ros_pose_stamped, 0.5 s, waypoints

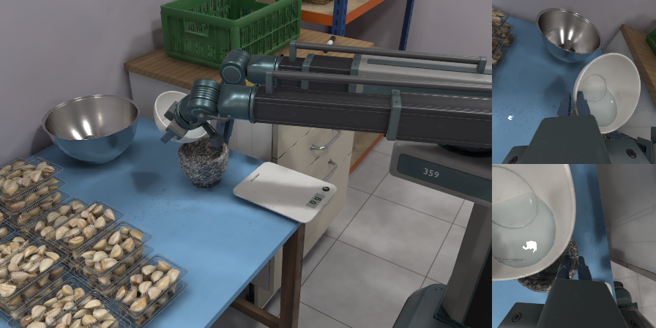R 203 -725 87, -4 -25 -97, -97 25 -2, 14. L 331 -788 155, -21 -70 -68, -93 -7 36, 12. Camera 1052 -56 746, -68 -47 -56, -57 82 -1
right_pose: {position: {x: 0.2033, y: -0.7249, z: 0.0865}, orientation: {x: 0.607, y: -0.784, z: 0.089, w: 0.095}}
right_gripper: {position: 0.0139}
left_pose: {position: {x: 0.3309, y: -0.7875, z: 0.1548}, orientation: {x: 0.715, y: -0.572, z: 0.149, w: 0.372}}
left_gripper: {position: 0.0120}

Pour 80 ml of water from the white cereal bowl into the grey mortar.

right_pose: {position: {x: 0.2023, y: -0.7251, z: 0.0872}, orientation: {x: 0.605, y: -0.786, z: 0.077, w: 0.102}}
right_gripper: {position: 0.0319}
left_pose: {position: {x: 0.3286, y: -0.7833, z: 0.1501}, orientation: {x: 0.752, y: -0.533, z: 0.124, w: 0.366}}
left_gripper: {position: 0.0000}
